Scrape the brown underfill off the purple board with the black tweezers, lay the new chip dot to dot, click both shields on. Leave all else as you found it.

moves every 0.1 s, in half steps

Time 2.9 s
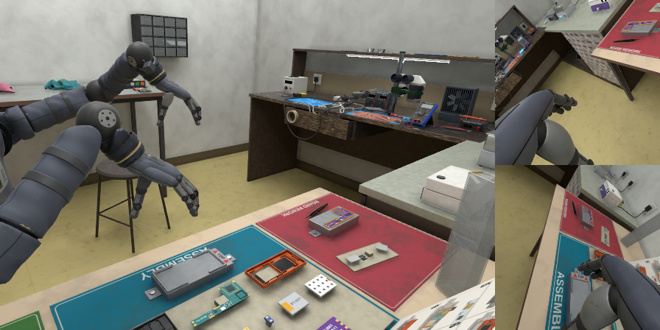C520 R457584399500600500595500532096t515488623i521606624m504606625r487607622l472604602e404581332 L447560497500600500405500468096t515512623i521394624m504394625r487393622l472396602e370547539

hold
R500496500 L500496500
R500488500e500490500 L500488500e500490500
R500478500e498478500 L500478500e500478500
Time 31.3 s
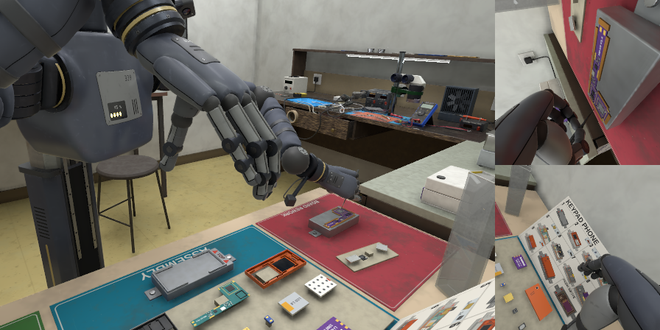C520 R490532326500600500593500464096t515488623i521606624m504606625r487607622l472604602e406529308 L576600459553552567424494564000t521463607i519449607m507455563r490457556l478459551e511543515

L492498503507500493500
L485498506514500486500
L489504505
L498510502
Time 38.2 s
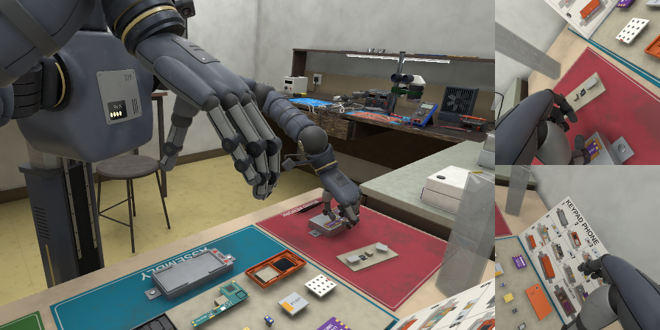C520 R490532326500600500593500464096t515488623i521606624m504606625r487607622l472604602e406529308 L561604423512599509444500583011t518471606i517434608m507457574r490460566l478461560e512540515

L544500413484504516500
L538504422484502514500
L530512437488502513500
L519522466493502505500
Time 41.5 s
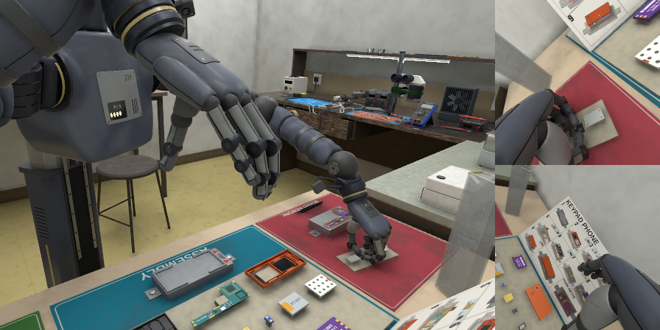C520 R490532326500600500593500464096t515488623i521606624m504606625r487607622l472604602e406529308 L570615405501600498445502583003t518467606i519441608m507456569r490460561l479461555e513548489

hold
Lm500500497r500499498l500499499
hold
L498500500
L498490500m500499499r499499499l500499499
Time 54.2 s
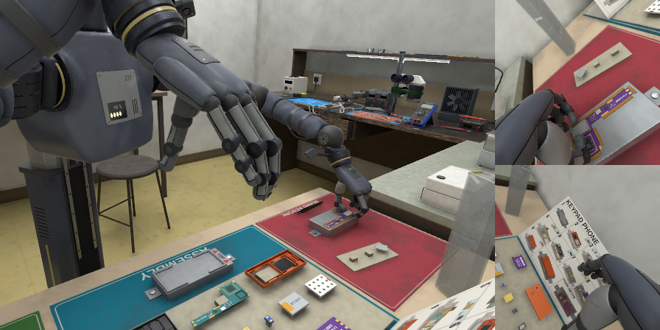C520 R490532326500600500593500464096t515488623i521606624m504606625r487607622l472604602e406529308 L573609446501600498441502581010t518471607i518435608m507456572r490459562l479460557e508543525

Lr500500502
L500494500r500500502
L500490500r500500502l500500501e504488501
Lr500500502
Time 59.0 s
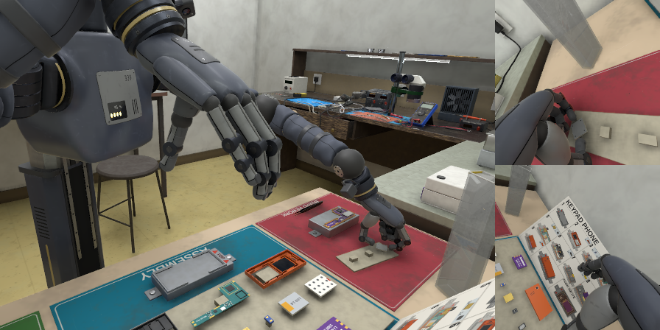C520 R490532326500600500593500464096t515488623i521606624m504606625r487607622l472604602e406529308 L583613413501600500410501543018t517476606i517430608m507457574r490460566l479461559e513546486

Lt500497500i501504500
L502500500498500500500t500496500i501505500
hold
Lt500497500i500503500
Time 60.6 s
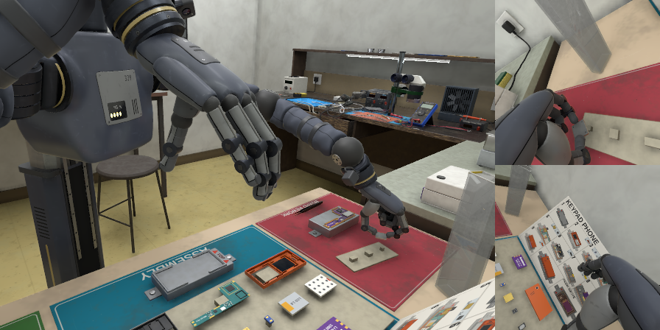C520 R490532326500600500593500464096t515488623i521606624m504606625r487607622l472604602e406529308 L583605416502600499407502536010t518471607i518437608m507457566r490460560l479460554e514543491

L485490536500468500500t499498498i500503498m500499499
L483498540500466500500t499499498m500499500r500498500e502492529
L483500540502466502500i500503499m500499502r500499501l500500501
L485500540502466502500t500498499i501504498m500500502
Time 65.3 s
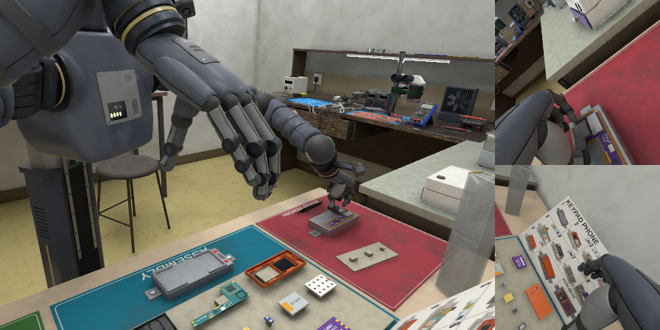C520 R490532326500600500593500464096t515488623i521606624m504606625r487607622l472604602e406529308 L568607452502600502424502435010t518471606i517435608m507457574r490460566l479461560e512546506

L502504500500500498500t500498500i501505500
Li500505500
Lt500498500i500505500
L500502502t500497500i500505500
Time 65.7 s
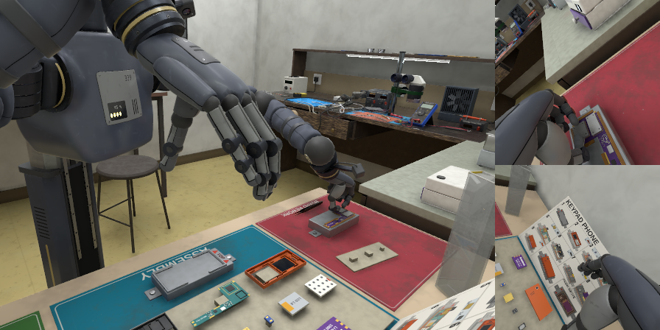C520 R490532326500600500593500464096t515488623i521606624m504606625r487607622l472604602e406529308 L568608452503600502424503435005t517469606i518441608m507457574r490460566l479461560e512546506

L500504502t500496500i501505500
L500506500i501505500
L500508500t500497500i501505500
L498510500t500497500i500504500
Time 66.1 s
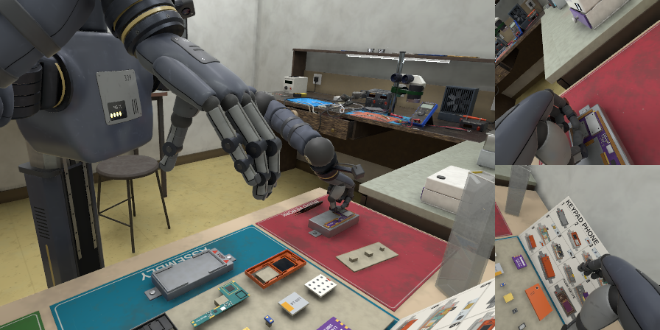C520 R490532326500600500593500464096t515488623i521606624m504606625r487607622l472604602e406529308 L568609452503600502424503435000t517465606i519446608m507457574r490460566l479461560e512546506

L498512500t500497500
L498516500t500497500
L498520500t500497500
L498522500t500496501
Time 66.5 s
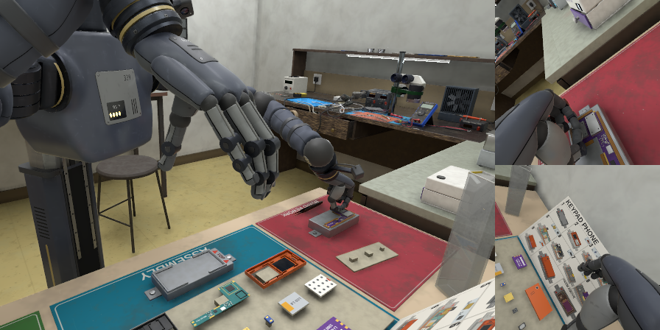C520 R489532326500600500593500464096t515488623i521606624m504606625r487607622l472604602e406529308 L568609452504600501424504435000t517462606i519448607m507457574r490460566l479461560e512547506

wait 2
Lt500496501
Lt500499499i500502499
Lt501493496i501507496m500500498r500500498l500499498
L500520502t502491495i502509495l500500498
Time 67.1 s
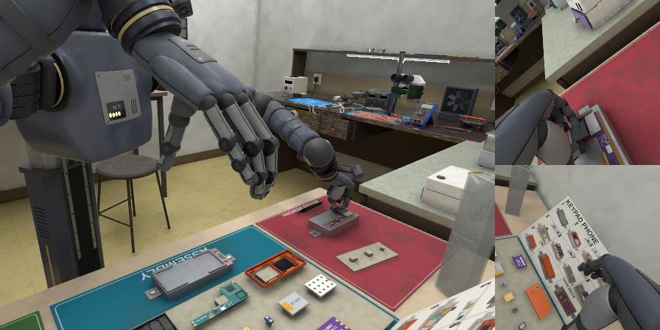C520 R489532326500600500593500464096t515488623i521606624m504606625r487607622l472604602e406529308 L568609452504600501424504435000t517459605i519448606m507457573r490460566l479461559e512547506

L498504500t501498499i500502499
L496484499t499511503i498487502m499500501r500500501l500500501
L496458499t498520502i497478502m499500502
L494438503t498521502i497478501e506468513
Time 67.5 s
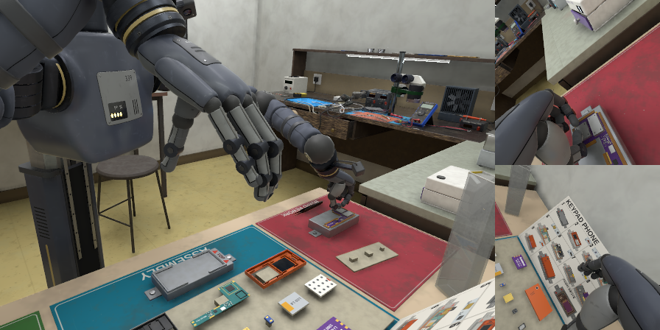C520 R490532326500600500593500464096t515488623i521606624m504606625r487607622l472604602e406529308 L568605452503600502424503435005t517468607i518438607m506457573r490460565l479461559e512545507

L479432505t500514501r500500501
L467434508t500506500
L464436509i500499500
L464442511t500501499
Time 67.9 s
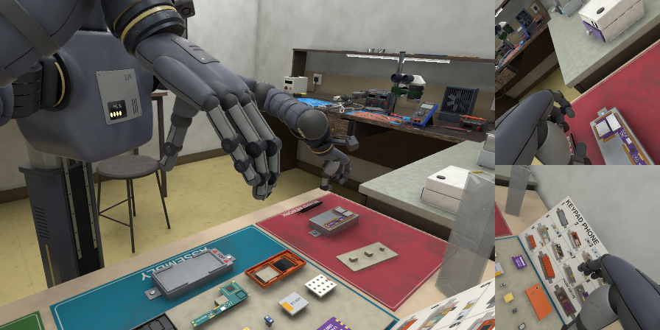C520 R490532326500600500593500464096t515488623i521606624m504606625r487607622l472604602e406529308 L562590454503600502424503435026t516481607i516425607m506457574r490460566l478461559e513539512

L471454508
L481470506
L492484503
L498496500
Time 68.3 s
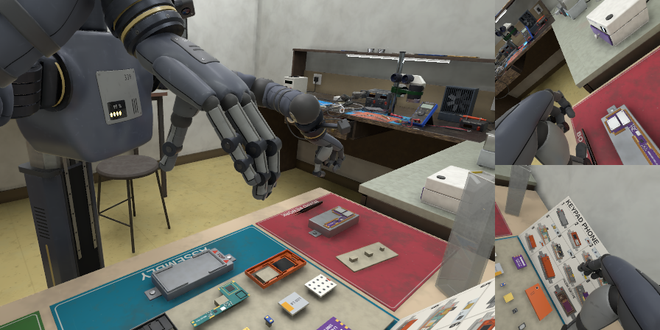C520 R490532326500600500593500464096t515488623i521606624m504606625r487607622l472604602e406529308 L557583455503600501424503435026t516482606i516425607m506457574r490460566l478461559e513537515

hold
hold
hold
hold
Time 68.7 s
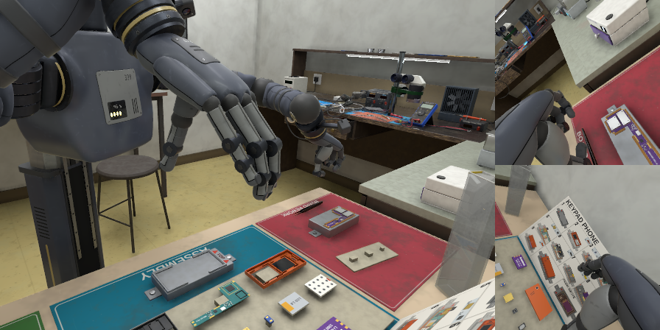C520 R490532326500600500593500464096t515488623i521606624m504606625r487607622l472604602e406529308 L557583455503600502424503435026t516482606i516425607m506457574r490460566l478461559e513537515

hold
hold
hold
hold
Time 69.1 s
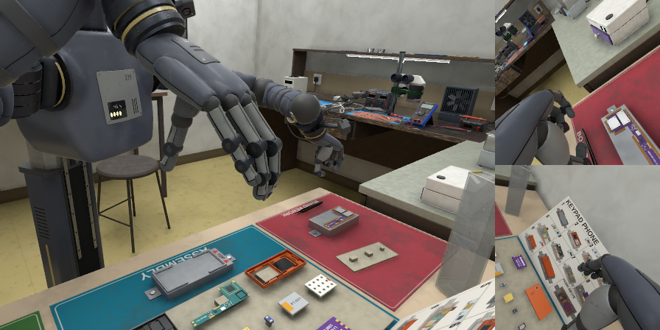C520 R490532326500600500593500464096t515488623i521606624m504606625r487607622l472604602e406529308 L557583455503600502424503435026t516482606i516425607m506457574r490460566l478461559e513537515

done
